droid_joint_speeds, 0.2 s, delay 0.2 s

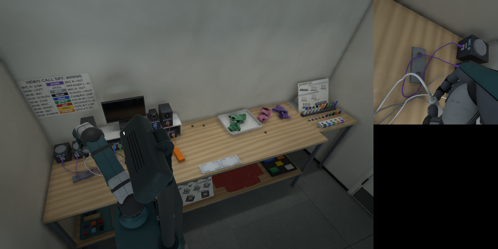R joints 67 50 78 41 -39, 281 -555 193, -47 13 -87, 74 -48 -47, 4, tips 17 31 106, 19 55 109, 6 45 63. Torso joints 744. Base. Camera 6 494 1282, -27 -70 -66, -94 34 3

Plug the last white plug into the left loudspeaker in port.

[0.03, 0.15, -0.19, -0.27, -1.03, 1.00, 0.002, 0.009, -0.006, 0.005, -0.008, -0.005, 0.000, 0.000, 0.000, 0.000, 0.000, 0.000, 0.00]
